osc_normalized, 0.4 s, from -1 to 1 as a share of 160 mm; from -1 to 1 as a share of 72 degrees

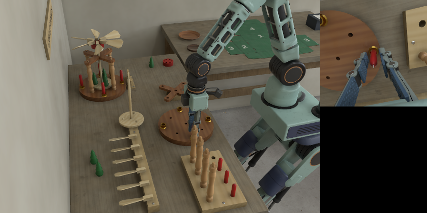R 425 45 67, 0 0 -100, 0 100 0, 28. Base. Camera 823 1000 900, -22 -79 -58, -96 27 -1

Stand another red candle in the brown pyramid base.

[-0.004, 0.001, 0.211, 0.000, 0.000, 0.000, 0.60, 0.000, 0.000, 0.000]
